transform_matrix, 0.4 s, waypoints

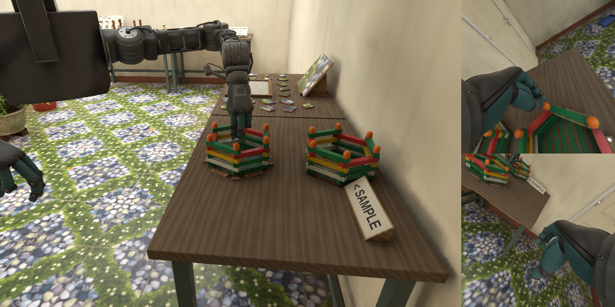R 563 -64 953, 0 0 -100, 51 86 0, 61, tips 15 9 125, 23 84 125, 7 84 125, -10 40 66. L 489 446 943, 0 0 -100, -96 28 0, 0, tips 16 -44 124, 24 -51 126, 7 -50 124, -10 -42 59. Base. Camera 1148 126 1280, -80 37 -48, 42 91 -1
right matrix: -0.862 0.507 0.004 0.563 0.507 0.862 -0.003 -0.064 -0.004 0.000 -1.000 0.953; gripper: 0.061; thumb: 0.015 0.009 0.125; index: 0.023 0.084 0.125; middle: 0.007 0.084 0.125; ring: -0.010 0.040 0.066
left matrix: -0.282 -0.959 0.000 0.489 -0.959 0.282 -0.002 0.446 0.002 -0.001 -1.000 0.943; gripper: 0.000; thumb: 0.016 -0.044 0.124; index: 0.024 -0.051 0.126; middle: 0.007 -0.050 0.124; ring: -0.010 -0.042 0.059
base: 0.000 0.000 0.000

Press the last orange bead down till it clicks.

right matrix: -0.862 0.507 0.004 0.564 0.507 0.862 -0.002 -0.064 -0.004 0.000 -1.000 0.953; index: 0.024 0.085 0.125; middle: 0.007 0.085 0.125
left matrix: -0.282 -0.959 0.001 0.489 -0.959 0.282 -0.002 0.442 0.002 -0.002 -1.000 0.943; thumb: 0.015 -0.042 0.124; index: 0.024 -0.053 0.126; middle: 0.006 -0.054 0.125; ring: -0.010 -0.042 0.057
